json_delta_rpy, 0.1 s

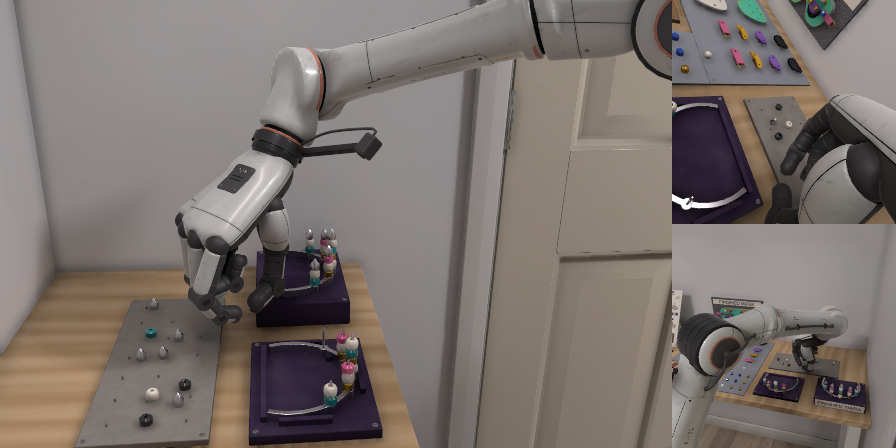R 574 -346 50, -1 0 -100, 91 41 -1, 3, tips 24 49 155, 26 84 157, 9 63 104, -14 57 94, -31 56 84. Base. Camera 737 351 440, -35 -87 -36, -93 37 1

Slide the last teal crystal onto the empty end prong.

{"arm": {"position": {"x": 17.7, "y": -14.3, "z": -3.5}, "rotation": {"roll": 0.1, "pitch": -0.1, "yaw": 0.8}, "middle": {"middle_x": -1.0, "middle_y": -0.3, "middle_z": 1.0}}}
